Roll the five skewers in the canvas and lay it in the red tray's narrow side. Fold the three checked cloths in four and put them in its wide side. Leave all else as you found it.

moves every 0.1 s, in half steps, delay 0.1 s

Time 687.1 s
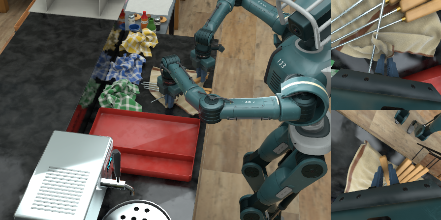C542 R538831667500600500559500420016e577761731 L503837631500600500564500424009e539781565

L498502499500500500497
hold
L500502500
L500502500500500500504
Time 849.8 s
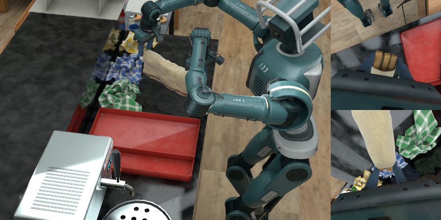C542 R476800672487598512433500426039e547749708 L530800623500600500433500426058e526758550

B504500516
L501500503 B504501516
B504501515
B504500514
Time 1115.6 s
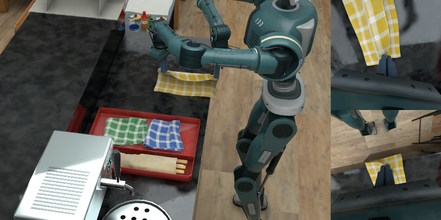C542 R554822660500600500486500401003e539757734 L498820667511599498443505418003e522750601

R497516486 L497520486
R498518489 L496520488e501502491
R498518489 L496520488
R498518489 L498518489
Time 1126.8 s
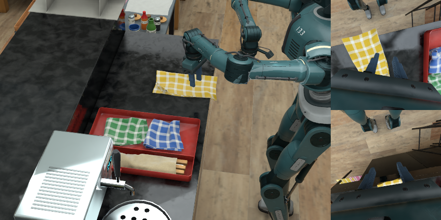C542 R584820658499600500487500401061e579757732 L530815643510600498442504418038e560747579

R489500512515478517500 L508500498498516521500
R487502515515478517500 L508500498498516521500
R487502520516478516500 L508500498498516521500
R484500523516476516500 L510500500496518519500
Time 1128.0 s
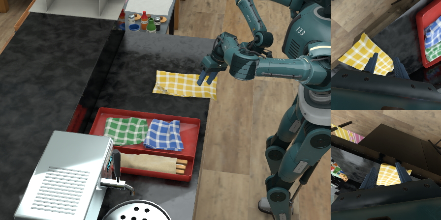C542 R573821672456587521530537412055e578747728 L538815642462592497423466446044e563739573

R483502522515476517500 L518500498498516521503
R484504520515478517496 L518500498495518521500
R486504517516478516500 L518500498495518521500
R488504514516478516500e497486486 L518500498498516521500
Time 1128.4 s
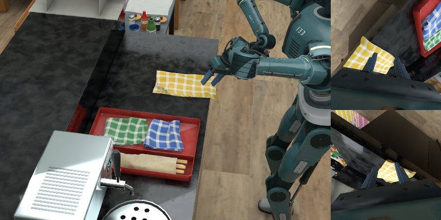C542 R569821676441578521540551424049e579745728 L542815642447585501423452458047e564738573

R489504509515478517500 L518502498498516521500
R492504504513478516500 L520502499496518519500
R495506504516478516500 L523506499497518522500
R497512501516478516500 L527512499496520524500
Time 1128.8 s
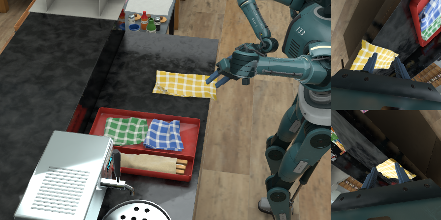C542 R567822678428567518544564437049e578743725 L546815642434575507427439469047e563738574

R497518498515476517500 L532520500496520524500
R497520498515476517500 L533524501498520525500e488526543
R497522498516476516500 L532530503496520527500
R497524498516476516500 L531532504496522527500
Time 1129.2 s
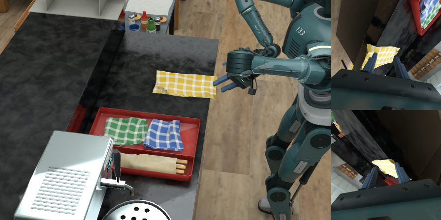C542 R566826678418556511545576454049e576746717 L553820642423562516436425481047e561743580

R497524498515478517500 L524530504498522525500e491556535
R497522498515478517500e495548494 L517528504498520525500e493564517
R497518498514480515500e501568542 L509528504498518521500e497562505
R497516501513482513500 L504528508498516518500
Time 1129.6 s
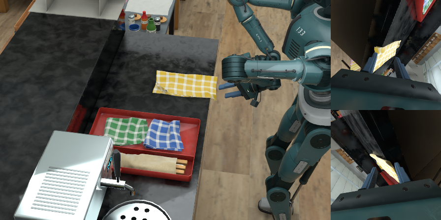C542 R565831677410544501541586471049e575753712 L558826643416547527450414492047e558755588

R497514501513482513500e514568565 L501528506498514518500e503552492
R499514497513482513500e522570575 L502528504499514516500e505560479
R498512499511482512500e525558563 L501528503499514516500e508552481
R498510499511482512500e523544552 L499524504498514518500e508542481
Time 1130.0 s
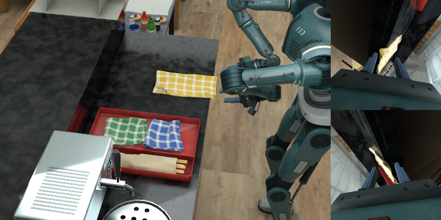C542 R565834677406534493535592484049e577768725 L559832644414536536461408499047e559767587

R498510499511482512500e526538547 L501520503498514518500e509544472
R498508499511484512500e525530541 L502516501497512515500e511540466
R500504500506490509500e515516525 L502508501499508509500e507522476
hold
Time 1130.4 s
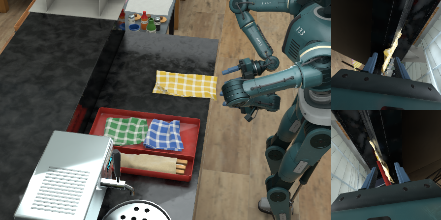C542 R564836677405527484528596496049e582776736 L559837644414527543472404504047e561776581

R500500500500498500500
hold
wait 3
R498500499
hold
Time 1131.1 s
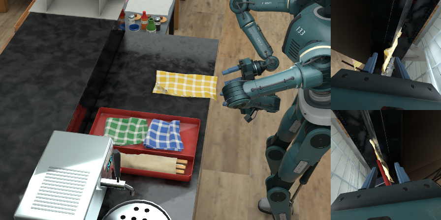C542 R564836677405526482527596496049e583777737 L559837644414526544473404504047e561777580

R498500499
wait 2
R496500499e504504508 L496502502
R489500498500500500497e508506513 L492502504e502504487
R484500499e508504513 L487500508e505506482
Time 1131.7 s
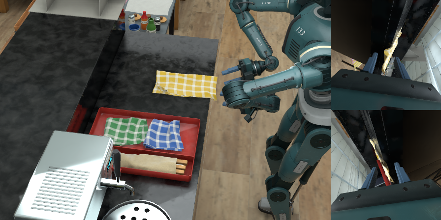C542 R564836676405526482527596496049e583777737 L559837644414526544473404504047e561777580

R482500498e508502513 L484500509e504504483
R481502496e508504513 L482500509e503502485
R476500496e507504512 L482500509e503500485
R476500496e507502512 L480500511e503504488
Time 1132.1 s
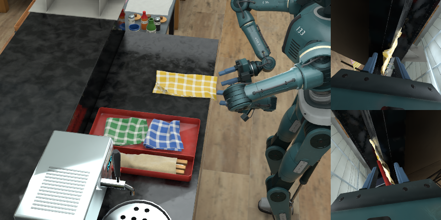C542 R560836676405526483527596496046e585778740 L555837646414526543473404504047e562778577

R478500497e506504509 L480500511e505504489
R481500496e506504509 L482500509e503504488
R481500496500500500497e506506509 L484500509e505504489
R485502497e509508508 L487500508e503506488
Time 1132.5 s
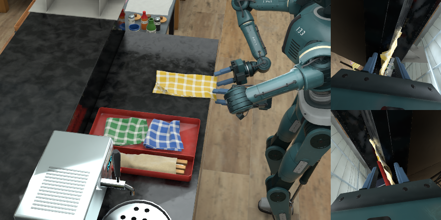C542 R555836675405526483527596496046e586778742 L551837648414526543473404504047e563779574

R488500499e509508508 L491500506e505506489
R494500498 L496502502
hold
hold
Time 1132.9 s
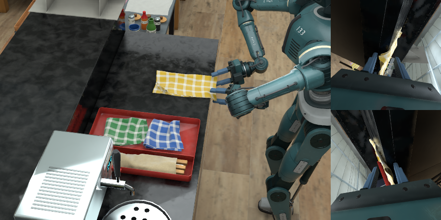C542 R552836674405526483527596496043e588780744 L549837649414526543473404504047e564780572

R500500500500500500495 L500500500500500500495
hold
L500498500500500500495
R500500500500500500495 L500498500500500500495
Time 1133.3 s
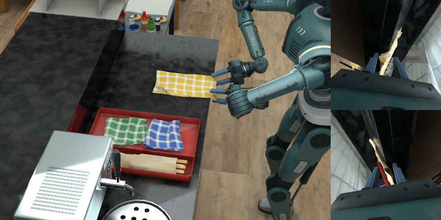C542 R552837674405526483527596496038e587780744 L549837649414526543473404504042e564780572

L500500500
R500500500500500500495 L500500500500500500495
hold
R500500500500500500495 L500500500500500500495
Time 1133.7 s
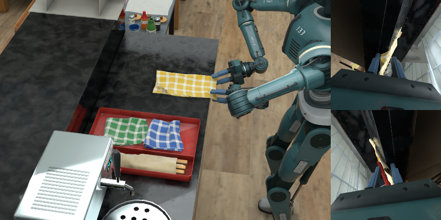C542 R552837674405526483527596496028e587780744 L549837650414526543473404504032e564780572

hold
R499498502500500500495 L500500500500500500495
hold
R497498501500500500495 L500500500500500500495
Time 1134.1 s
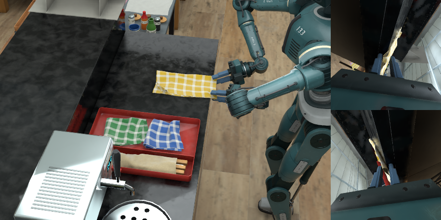C542 R552837674405527482528596496019e588780744 L549837650414526543473404504022e564780572

hold
R497498501499500502495 L500500500500500500495
hold
R494496501501502503497 L500502500500500500497
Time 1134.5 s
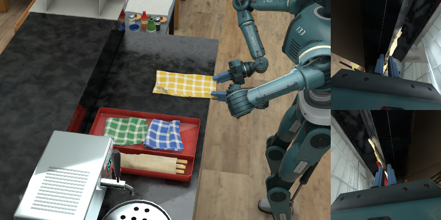C542 R553837674405527482528596496010e588780744 L549837650414526543473404504012e564780572

hold
R494494501501500503497 L500500500500500500497
hold
L500502500501500498497
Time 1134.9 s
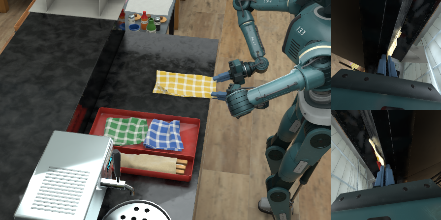C542 R553837674405527482528596496003e588780744 L549836650414526543473404504003e564780572

hold
hold
R494500501500500500505 L500504500498500499505
hold
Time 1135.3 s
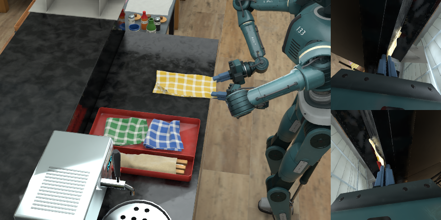C542 R553837674405527482528596496003e588780744 L549836650414526543473404503003e564780572

hold
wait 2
R496494499500502500500 L501498498499500497500
R498488499499502497500e507502512 L503492499499500494500e504500483
R501484498499502494500e512502518 L504486501498500492500e506502477
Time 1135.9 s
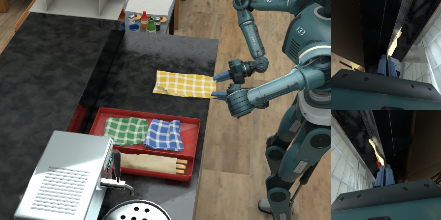C542 R552836674405527483529596496003e588780744 L549836649414527543472404504003e564780572

R506484499500500493500e510500517 L506480499499498494500e506498480
R506478499499500494500e510496517 L504476501499498494500e504496483
R503476499499502494500e510496517 L503478499499498494500e504496481
R500476500500502490500e512496518 L500476500498500492500e507492476
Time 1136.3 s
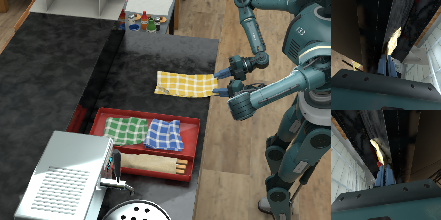C542 R553831674407532484533594495003e590780748 L550832649415532542467406505003e565780568

R498474496499500487500 L497472498499500487500e504480473
R495472497497500486500 L495470497498500484500
R492468494498500484500 L492470494497500486500
R490466493498500484500 L488468492497502486500
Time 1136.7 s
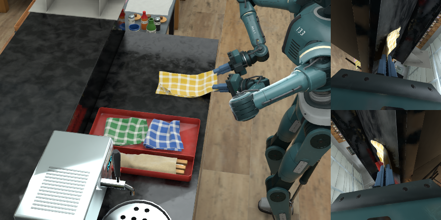C542 R552825673410541484542591494003e591776751 L549826649419540542458409506003e566776563

R488464492498502484500 L488466492498502484500
R490464490497502486500 L490464490497500483500
R488462489497500486500 L488462489497500483500
R488462489497500483500 L488462489497500486500
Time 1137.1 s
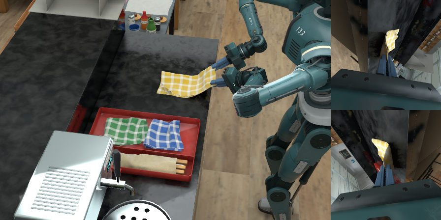C542 R550818671415551484552585492003e590769752 L546818647424551541448415508003e567766557

R489460488497500483500e493454496 L487464487497500486500
R489460488498500484500 L487464487498500484500
R489462488499500487500 L489464488498500484500
R490464486497500486500 L492464487497500486500e516452480
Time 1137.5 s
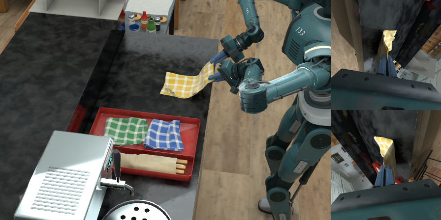C542 R548809669422560484562578491003e589760752 L544810644431559541438422509003e570756551

R491464484499502487500 L493464486498500489500
R492462483498502489500 L492464483498500489500
R494462481498500489500 L491462482499500487500
R491460482499500487500 L491462482499500487500
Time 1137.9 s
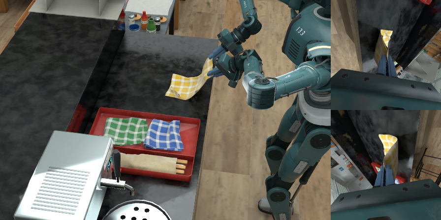C542 R546801665428567483569572490003e587753749 L542802641437566540431428510003e574747546

R490462479499500487500 L492462480498500489500
R491462477498500489500 L491462477498500489500
R492460476500500490500 L491462477498500489500
R492462476498500489500 L491462477498500489500
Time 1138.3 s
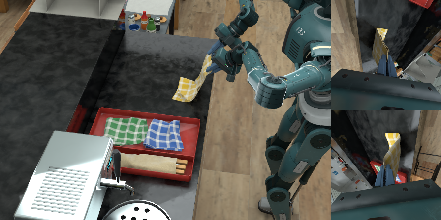C542 R544792660434573483575565489003e586747746 L540793636443572540425435511003e580741541

R491462477498500489500 L492464476499500487500
R493464478498500489500e494472477 L492464476499500487500e524482482
R494464477498500489500 L493464478498500489500e520484485
R496464478498500489500 L495466479498500489500e517490485
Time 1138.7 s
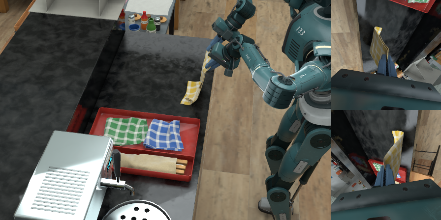C542 R542784655441579482581558489003e584741741 L539785631450577539420442511003e586737537

R496466478498500489500 L496468478498500489500e516490491
R496468478500500490500 L496468478500500490500
R497466479500500493500 L497466479498500492500
R499466477500500493500 L499466477498500492500
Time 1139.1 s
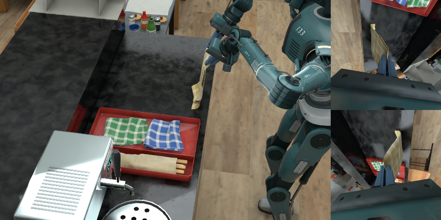C542 R542777651447583481585552488003e583737735 L538778626456581539416448512003e590735535

R500466476498500492500 L499466477498500492500
R500466476497500493500 L500468476499500494500
R499466477497500493500 L500466476499500494500
R500468478498500492500 L500468478498500492500
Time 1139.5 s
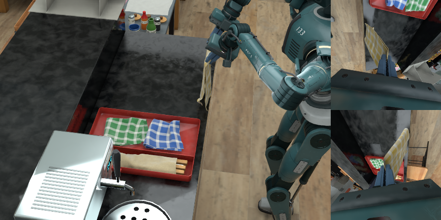C542 R542769645452586481588546488003e582734730 L538770620461583539413453512003e592735533

R502470479500500493500 L502470479498500492500
R502474479499500494500 L501474481497500493500
R502476482497500493500 L500476483497500493500
R500480486498500492500 L500480486498500492500
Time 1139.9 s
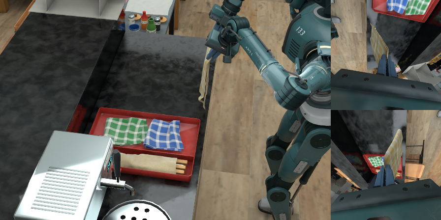C542 R542762640457588480590541487003e581731724 L539763616466586538410458513003e594734532

R501484488500500493500 L501486488500500493500
L502492494
R501498498498500499500
hold
